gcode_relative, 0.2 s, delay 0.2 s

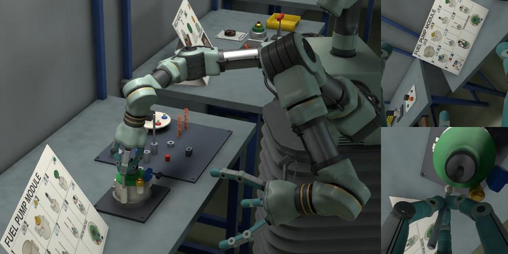R 611 -14 131, 21 1 -98, -79 59 -16, 3, tips 0 -8 146, 7 4 146, -10 6 146. L 388 481 331, 82 -43 -37, -56 -72 -41, 142, tips 0 82 147, 71 -41 147, -71 -41 147. Base. Camera 575 1543 1062, -9 -89 -46, -100 9 2

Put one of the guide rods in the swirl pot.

T1 G91 G1 X-0.6 Y-0.6 Z-0.3 A0.0 B0.0 C0.0 S0.0
